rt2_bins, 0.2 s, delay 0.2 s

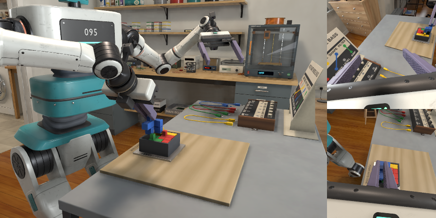R 377 19 119, -18 73 -66, 97 24 0, 11. L 400 447 253, 63 -54 -56, -68 -73 -6, 128. Base. Camera 855 -522 336, -60 76 -27, 78 62 1

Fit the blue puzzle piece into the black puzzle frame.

0 128 128 124 130 126 128 255 128 128 128 128 128 128 0 128 128 128
